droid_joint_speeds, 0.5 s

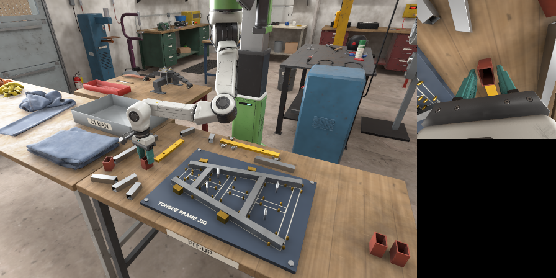R joints -32 52 102 107 130 91 -71, 751 -180 44, 0 0 -100, -12 -99 0, 46. Torso joints 540. Base. Camera 1398 492 658, -76 -42 -50, -47 88 -1

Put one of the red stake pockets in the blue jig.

[-0.01, 0.00, 0.00, 0.01, 0.00, 0.00, 0.00, 1.00, 0.000, 0.000, 0.000, 0.000]
